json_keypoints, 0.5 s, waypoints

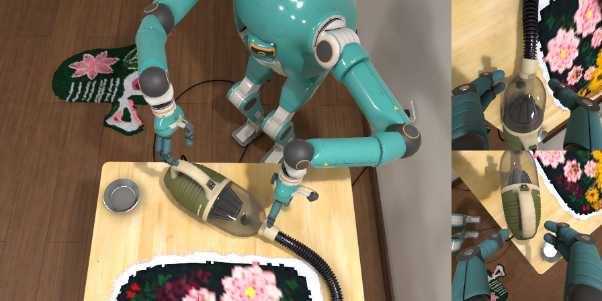R 598 146 246, 8 36 -93, 97 19 16, 57, tips 0 -38 145, 12 36 146, -12 36 146. L 509 429 156, 30 12 -95, 91 27 32, 72, tips 0 45 146, 12 -44 147, -12 -44 147. Camera 878 610 1354, -30 -31 -90, -72 70 0
{"right": {"points": [588.6, 102.9, 357.8, 561.0, 138.5, 240.1, 635.9, 152.9, 252.2], "thumb": [0.0, -37.9, 145.3], "index": [11.5, 36.3, 146.4], "middle": [-11.5, 36.3, 146.4]}, "left": {"points": [473.2, 415.4, 269.9, 550.7, 441.5, 170.9, 467.4, 417.3, 141.7], "thumb": [0.0, 44.8, 145.7], "index": [11.5, -43.9, 146.9], "middle": [-11.5, -43.9, 146.9]}}

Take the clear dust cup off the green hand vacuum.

{"right": {"points": [589.9, 110.1, 340.6, 562.4, 145.0, 222.6, 637.8, 159.6, 235.0], "thumb": [0.0, -37.7, 145.4], "index": [11.5, 36.7, 146.4], "middle": [-11.5, 36.7, 146.4]}, "left": {"points": [484.1, 417.6, 235.1, 563.7, 444.7, 137.9, 479.5, 423.3, 106.8], "thumb": [0.0, 44.8, 146.0], "index": [11.5, -44.2, 146.9], "middle": [-11.5, -44.2, 146.9]}}
